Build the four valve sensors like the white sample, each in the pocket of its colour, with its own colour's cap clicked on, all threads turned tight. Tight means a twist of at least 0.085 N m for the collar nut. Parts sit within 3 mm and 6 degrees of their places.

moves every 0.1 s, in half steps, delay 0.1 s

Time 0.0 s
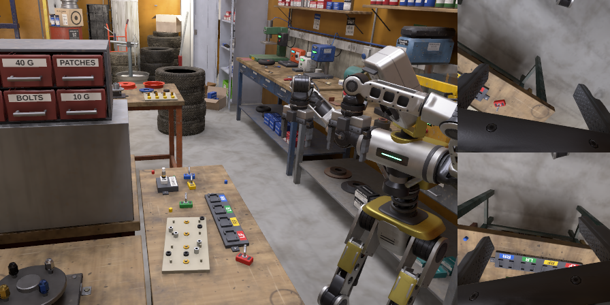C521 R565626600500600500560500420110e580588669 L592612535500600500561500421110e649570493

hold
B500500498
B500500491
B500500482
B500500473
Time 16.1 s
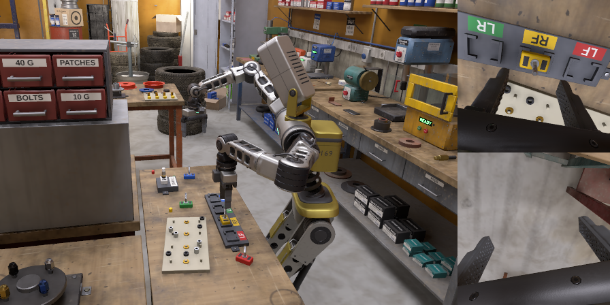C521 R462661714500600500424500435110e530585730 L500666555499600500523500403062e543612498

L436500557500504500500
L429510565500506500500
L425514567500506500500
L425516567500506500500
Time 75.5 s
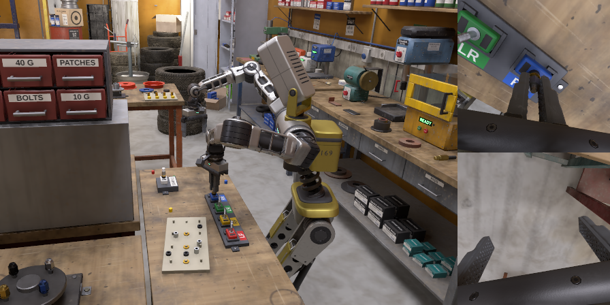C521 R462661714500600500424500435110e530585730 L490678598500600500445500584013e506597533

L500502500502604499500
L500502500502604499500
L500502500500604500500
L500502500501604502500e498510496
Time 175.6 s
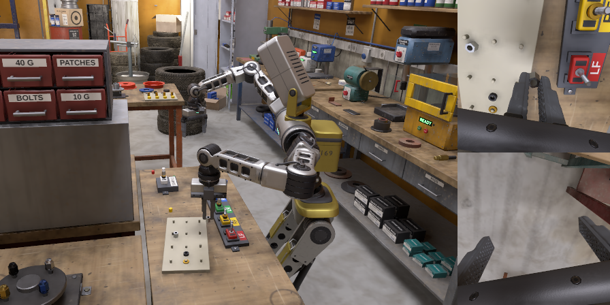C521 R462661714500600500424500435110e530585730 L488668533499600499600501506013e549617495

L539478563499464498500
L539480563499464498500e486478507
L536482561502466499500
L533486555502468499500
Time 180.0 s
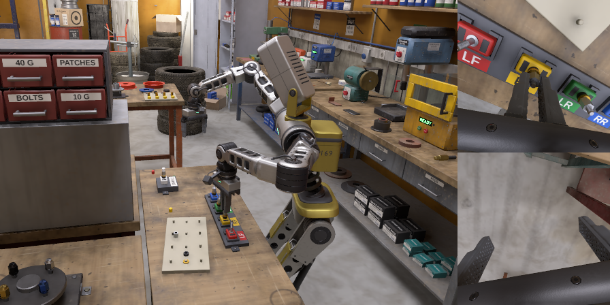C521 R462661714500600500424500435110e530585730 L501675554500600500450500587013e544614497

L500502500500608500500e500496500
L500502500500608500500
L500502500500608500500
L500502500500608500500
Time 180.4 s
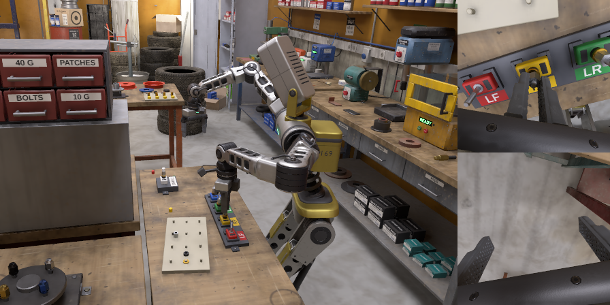C521 R462661714500600500424500435110e530585730 L501675555500600500539500592013e544614497

L502502499500610500500e502498499
L501502497500610500500
L499502498500608500500
L500502500500608500500
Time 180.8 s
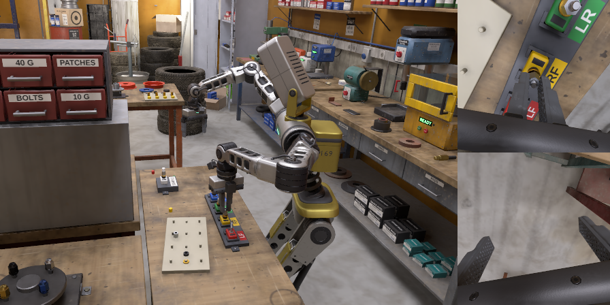C521 R462661715500600500424500435110e530585730 L501675554500600500594500533013e544614497

L500502500500608500500e500496500
L500502500500608500500
L500502500500608500500
L500502500502608499500
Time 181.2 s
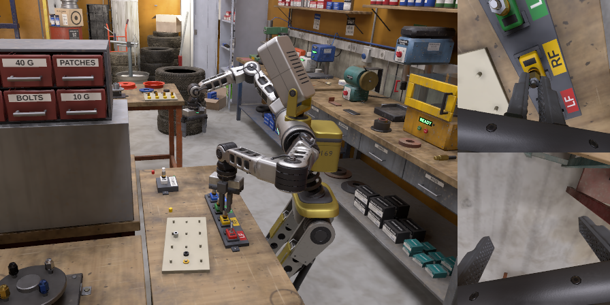C521 R462661714500600500424500435110e530585730 L501675554500600499593500463013e544614497

L500502500502608499500
L500502500500608500500e500498500
L500502500500608500500
L500502500500608500500
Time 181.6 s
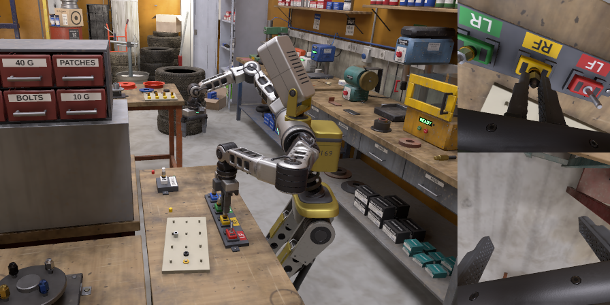C521 R462661714500600500424500435110e530585730 L501675554500600499526500403013e544615497

L500500500500608500500
L500500500500608500500e502498499
L500500500502600499500
L500500500500562500500
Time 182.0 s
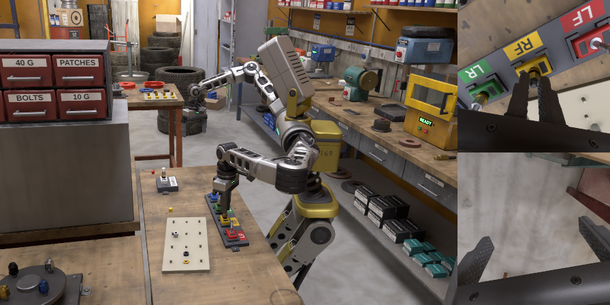C521 R462661714500600500424500435110e530585730 L501675554500600500456500410013e544615497

hold
L500500500500504500500
hold
hold
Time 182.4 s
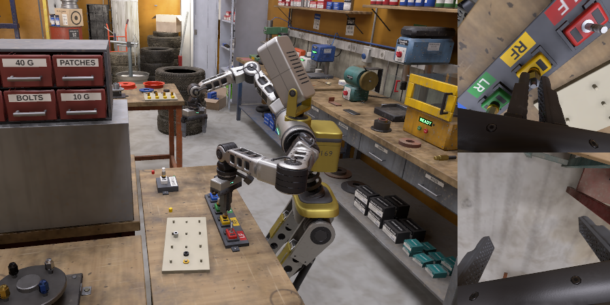C521 R462661714500600500424500435110e530585730 L501675554500600500432500426013e544615497

L500500500500498500511
hold
hold
hold
L500502500500498500500
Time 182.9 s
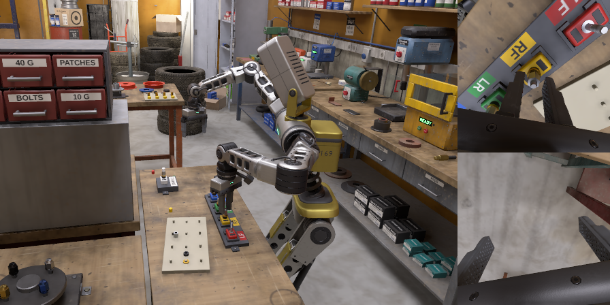C521 R462661714500600500424500435110e530585730 L501675554500600500433500426024e544615497

L500510500500484500500
L500516500500464500500
L500512500500436500500
L500504500500412500500e500496500
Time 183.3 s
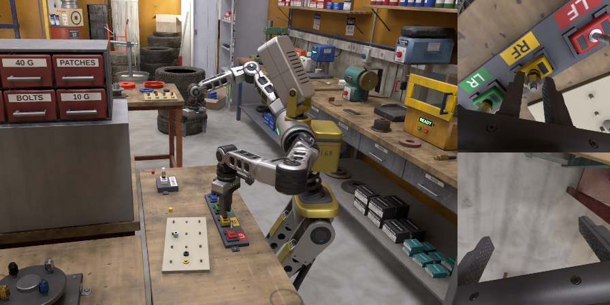C521 R462661714500600500424500435110e530585730 L501678554500600500449500414024e544616497

L500500500500400500500
L500498500500398500500
L500500500500398500500
L500500500500398500500
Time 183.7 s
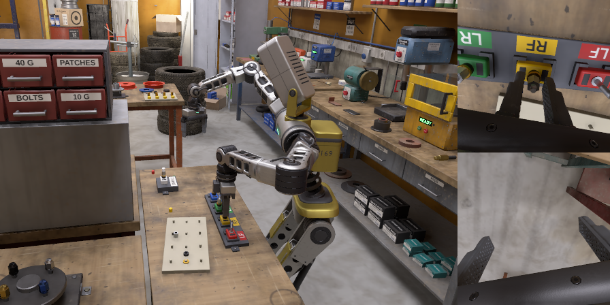C521 R462661714500600500424500435110e530585730 L501678554500600500522500402024e544615497

L500500500500396500500e500496500
L500500500500396500500
L500500500500398500500
L500500500500398500500
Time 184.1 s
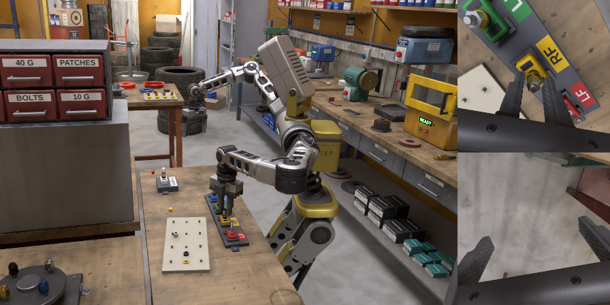C521 R462661714500600500424500435110e530585730 L501678554500600500579500439024e544615497

L500500500500398500500e502494499
L500500500500398500500
L498500501500398500500
L500500500500398500500
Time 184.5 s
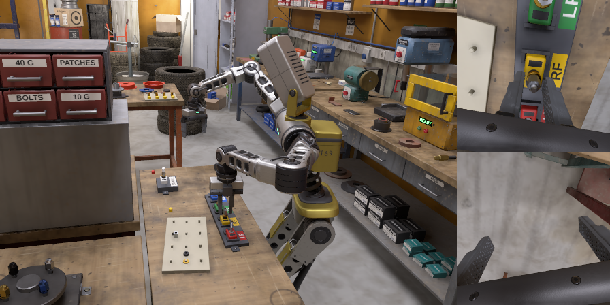C521 R462661714500600500424500435110e530585730 L501678554500600500598500522024e544615497

L500500500500398500500
L500500500500398500500e502496499
L500500500499396498500
L500500500500396500500
